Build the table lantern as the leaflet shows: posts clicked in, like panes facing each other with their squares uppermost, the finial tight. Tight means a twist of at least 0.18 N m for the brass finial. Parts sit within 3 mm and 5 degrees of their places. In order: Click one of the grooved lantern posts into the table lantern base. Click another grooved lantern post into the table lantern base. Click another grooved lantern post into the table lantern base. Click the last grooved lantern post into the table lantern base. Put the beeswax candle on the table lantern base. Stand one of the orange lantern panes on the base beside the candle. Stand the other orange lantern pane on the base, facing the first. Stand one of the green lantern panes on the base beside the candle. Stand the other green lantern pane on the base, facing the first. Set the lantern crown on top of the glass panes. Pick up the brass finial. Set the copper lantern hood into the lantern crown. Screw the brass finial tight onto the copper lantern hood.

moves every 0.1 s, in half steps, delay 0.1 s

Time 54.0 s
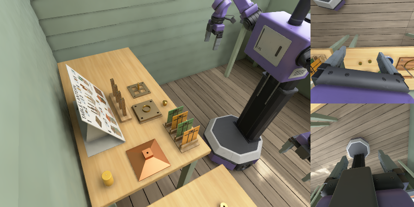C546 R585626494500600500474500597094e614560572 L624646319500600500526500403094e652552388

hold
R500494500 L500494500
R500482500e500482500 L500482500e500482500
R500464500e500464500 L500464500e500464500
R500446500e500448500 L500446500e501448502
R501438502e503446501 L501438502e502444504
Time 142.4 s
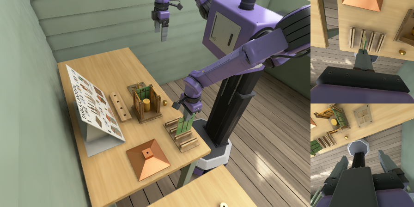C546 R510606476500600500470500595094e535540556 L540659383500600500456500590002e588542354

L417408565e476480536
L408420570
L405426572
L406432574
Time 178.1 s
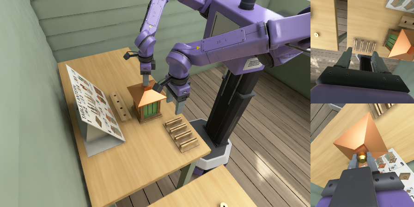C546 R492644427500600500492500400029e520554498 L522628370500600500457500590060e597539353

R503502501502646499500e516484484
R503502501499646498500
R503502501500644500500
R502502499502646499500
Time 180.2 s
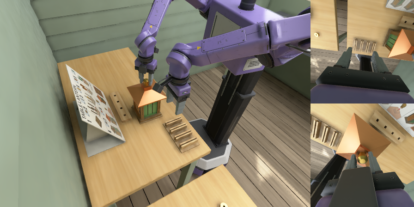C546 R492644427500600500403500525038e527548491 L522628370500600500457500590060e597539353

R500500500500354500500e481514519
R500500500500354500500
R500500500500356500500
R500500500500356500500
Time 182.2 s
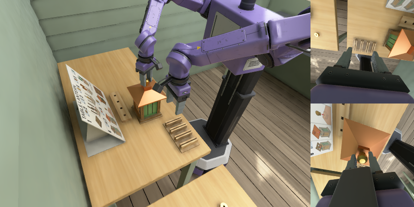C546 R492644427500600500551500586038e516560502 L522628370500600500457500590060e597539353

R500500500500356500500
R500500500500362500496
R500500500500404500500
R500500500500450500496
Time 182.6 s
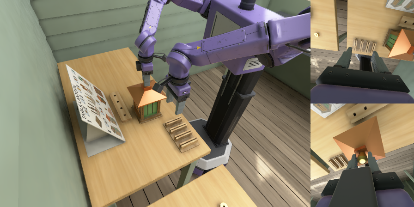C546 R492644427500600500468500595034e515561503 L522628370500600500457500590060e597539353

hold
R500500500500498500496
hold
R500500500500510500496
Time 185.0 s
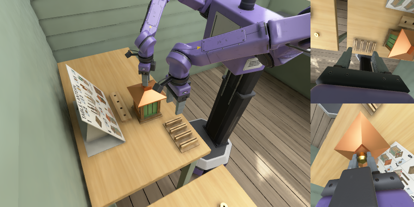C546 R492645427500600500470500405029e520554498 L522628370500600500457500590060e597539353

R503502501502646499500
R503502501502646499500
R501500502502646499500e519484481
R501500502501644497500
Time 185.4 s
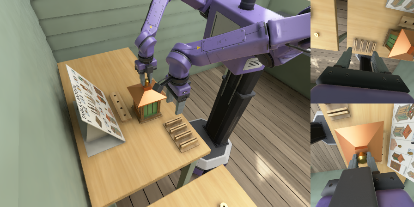C546 R492645427500600500407500463029e523551495 L522628370500600500457500590060e597539353

R501500502501646497500
R500500500500638500500e523486476
R500500500500596500500
R500500500500548500500
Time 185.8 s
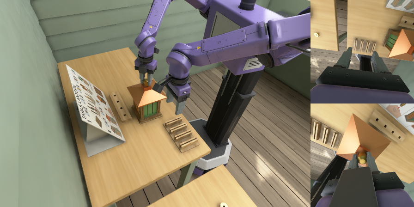C546 R492645427500600500411500547029e526548492 L522628370500600500457500590060e597539353

hold
hold
hold
R500500500500500500510
R500500500500500500509
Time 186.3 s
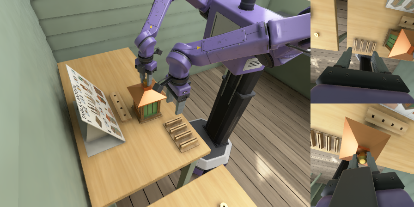C546 R492645427500600500418500557029e527548491 L522627370500600500457500590060e597539353

hold
hold
R501500502500474500500
R501500502500426500500
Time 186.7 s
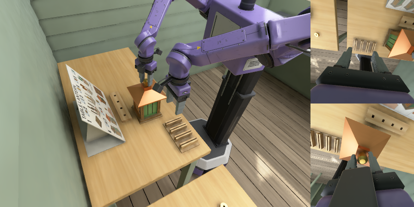C546 R492645427500600500417500556038e527548491 L522628370500600500457500590060e597539353

R501500502500382500500
R500500500500360500500
R500500500500356500500e482514517
R500500500500356500500
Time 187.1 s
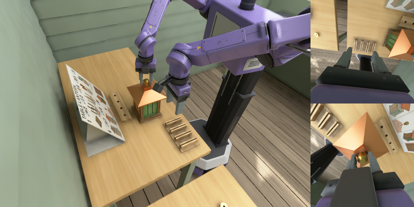C546 R492645427500600500400500492038e524550494 L522628370500600500457500590060e597539353

R500500500500354500500
R502500499500354500500
R500500500498354501500
R500500500498356501500e488512511
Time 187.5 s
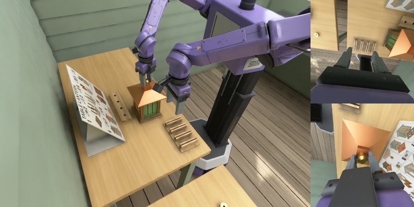C546 R492645427500600500443500418038e521552496 L522628370500600500457500590060e597539353

R500500500498356501500
R500500500500354500500
R500500500500354500500
R498500501500354500500
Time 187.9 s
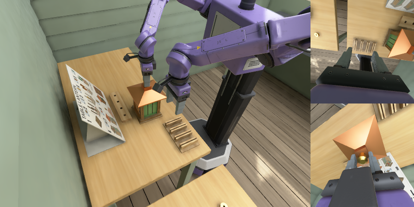C546 R492645427500600500528500404038e519555499 L522628370500600500457500590060e597539353

R500500500500356500500e494510506
R500500500500354500500
R500498500500354500500
R500498500498354501500
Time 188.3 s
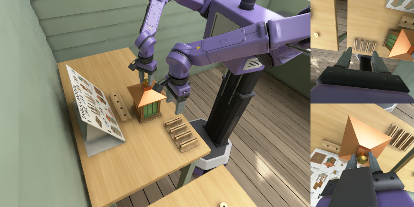C546 R492645427500600500592500461038e518557500 L522628370500600500457500590060e597539353

R500500500497356499500
R500502500500356500500e496508505
R500500500500356500500
R500500500500354500500
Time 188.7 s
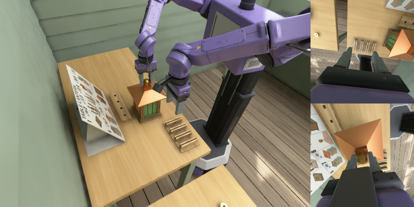C546 R492645427500600500589500546038e516559502 L522628370500600500457500590060e597539353

R500500500500354500500
R500500500500354500500
R500500500500354500500e498504501
R500500500500354500500
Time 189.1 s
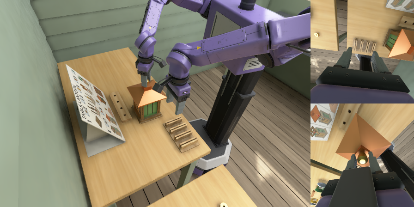C546 R492645427500600500520500598038e515561502 L522628370500600500457500590060e597539353

R500500500500382500496
R500500500500428500500
R500500500500472500496
hold
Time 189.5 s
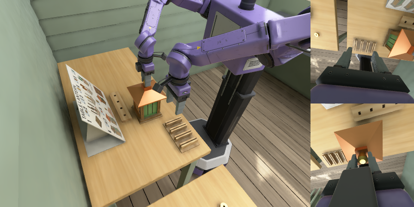C546 R492645427500600500458500591030e515561503 L522628370500600500457500590060e597539353

R500500500500500500496
hold
R503500501500500500496
hold
R500500500500528500500
R500502500500574500500
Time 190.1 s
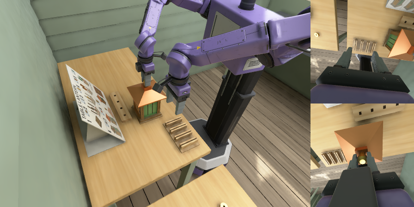C546 R492645427500600500457500590029e515561503 L522628370500600500457500590060e597539353

R501502502500618500500e503494494
R502502499500640500500
R502502499500644500500
R502502499500646500500
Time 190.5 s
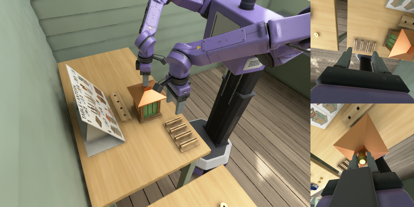C546 R492645427500600500513500599029e515561502 L522628370500600500457500590060e597539353

R502502499500644500500
R502502499500646500500e506490494
R502502499500646500500
R502502499499646498500
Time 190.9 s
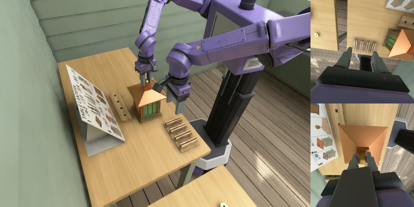C546 R492645427500600500585500553029e516560502 L522627370500600500457500590060e597539353

R500502500499644498500
R500502500499644498500e507490492
R500502500502646499500
R500502500502646499500
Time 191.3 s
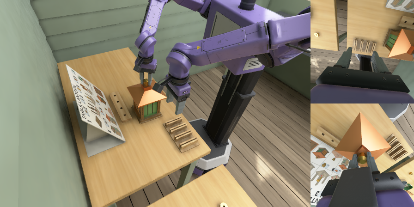C546 R492645427500600500595500468029e517558501 L522628370500600500457500590060e597539353

R500502500502646499500
R500502500500646500500
R500502500500646500500e511486487
R500502500500646500500
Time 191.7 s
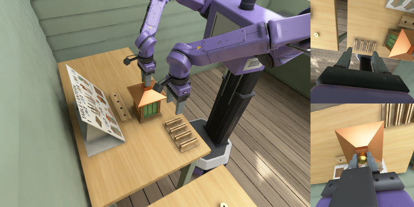C546 R492645427500600500535500406029e518556499 L522627370500600500457500590060e597539353

R500502500502646499500
R500502500502646499500
R500502500502646499500e514486483
R500502500502646499500
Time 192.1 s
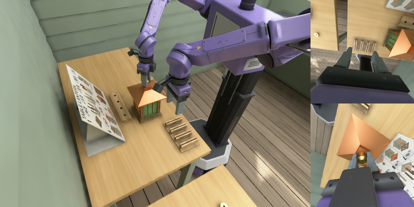C546 R492645427500600500450500414029e521553497 L522628370500600500457500590060e597539353

R500502500502644499500
R500502500502644499500e519484481
R500502500500646500500
R501502502500646500500
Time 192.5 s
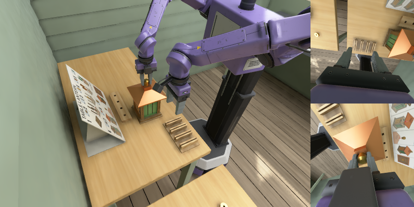C546 R492645427500600500401500484029e523551494 L522628370500600500457500590060e597539353

R501500502500620500500
R501500502502572499500
hold
hold
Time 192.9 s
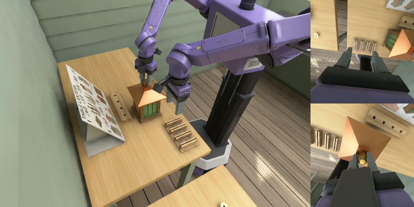C546 R492645427500600500416500555029e526548492 L522628370500600500457500590060e597539353

R501500502500500500500
hold
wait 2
R500500500500500500510
R500500500500500500509
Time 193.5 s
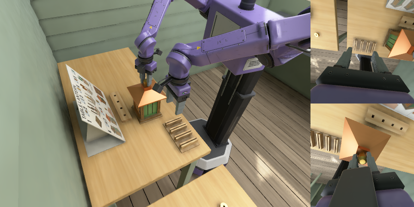C546 R492645427500600500418500557030e526548491 L522628370500600500457500590060e597539353

R500500500
hold
R500500500500474500500
R500500500500430500500
R500500500500390500500e487510514
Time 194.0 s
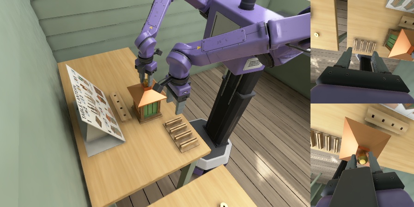C546 R492645427500600500416500554038e526549491 L522628370500600500457500590060e597539353

R500500500500368500500
R500500500500364500500
R500500500500362500500
R498500501500362500500
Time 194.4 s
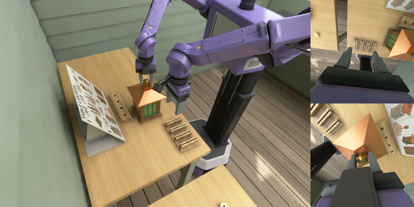C546 R492645427500600500401500485038e523551494 L522628370500600500457500590060e597539353

R500500500500362500500e487512514
R500500500499364498500
R500500500500364500500
R500500500498362501500
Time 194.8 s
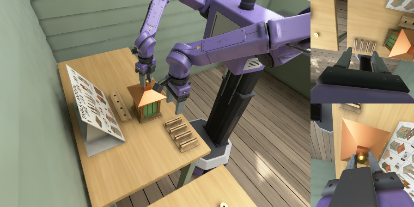C546 R492645427500600500445500417038e521553497 L522627370500600500457500590060e597539353

R501500502498362501500
R501500502500362500500e493510508
R500498500500364500500
R500500500500362500500
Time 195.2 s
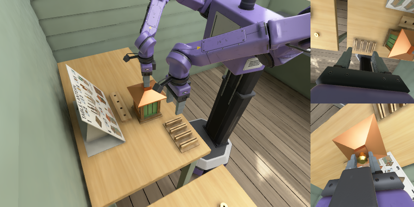C546 R492645427500600500525500403038e518556499 L522628370500600500457500590060e597539353

R500500500500362500500
R500500500500362500500
R500500500500364500500e496506505
R500500500499364498500
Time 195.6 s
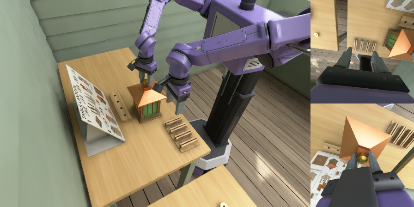C546 R492645427500600500589500454038e517558500 L522628370500600500457500590060e597539353

R500500500500362500500
R500500500500388500496
R500500500500432500500
R500500500499474498496
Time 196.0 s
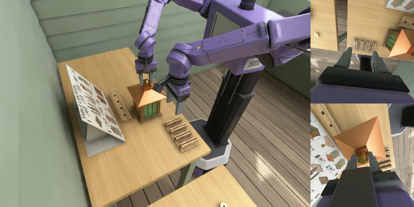C546 R492645427500600500595500532034e516559501 L522628370500600500457500590060e597539353

hold
R500500500500500500496
hold
R500500500500526500496
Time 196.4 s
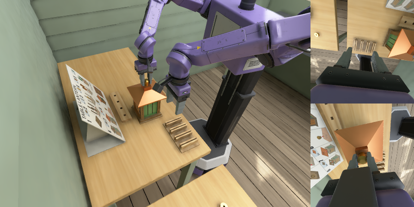C546 R492645427500600500590500543029e516560501 L522628370500600500457500590060e597539353

R500502500500572500500
R500502500500616500500e506490494
R500502500500638500500
R500502500500642500500
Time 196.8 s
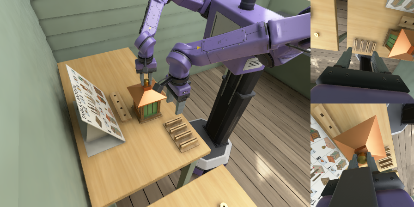C546 R492645427500600500599500510029e516559501 L522627370500600500457500590060e597539353

R500502500500642500500
R500502500500644500500e509488491
R500502500502644499500
R500502500502644499500
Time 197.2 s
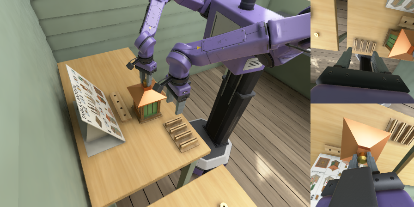C546 R492645427500600500572500431029e518557500 L522628370500600500457500590060e597539353

R502502499502644499500
R502502499502644499500
R502502499502644499500e513484486
R502502499502642499500
